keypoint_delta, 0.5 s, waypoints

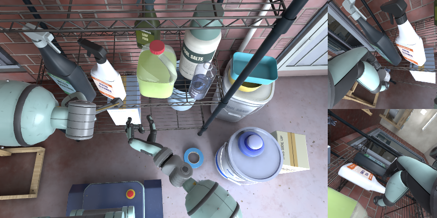R -59 626 222, -13 8 99, -99 0 -14, 31, tips 15 15 124, 15 78 125, 6 44 74, -10 40 66. L -206 567 218, 1 100 0, 66 -1 -75, 13, tips 15 -29 124, 14 -71 125, 6 -45 63, -10 -42 56. Camera 793, 3 92 39, 100 -4 0

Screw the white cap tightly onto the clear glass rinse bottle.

R600530548517489497525490507t500500500i500500500m500500500r500500500 L503487496495500527499500479t502479493i503521494m500500500r500501500
